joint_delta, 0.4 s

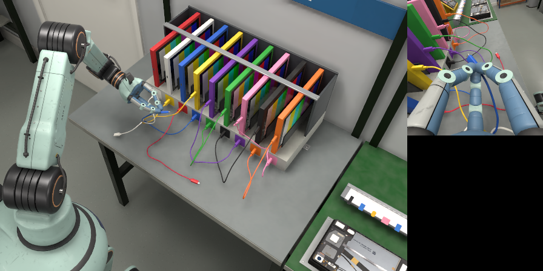R joints -31 47 95 -61 92 -74, 450 38 175, 7 -96 -28, -76 13 -64, 0, tips 0 -6 149, 6 4 149, -6 4 149. Torso joints 281. Base. Camera -179 -655 1205, 48 38 -79, 61 -79 -1

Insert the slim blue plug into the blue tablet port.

R487494534425484415500t500510495i489492493m512493493 B500500500
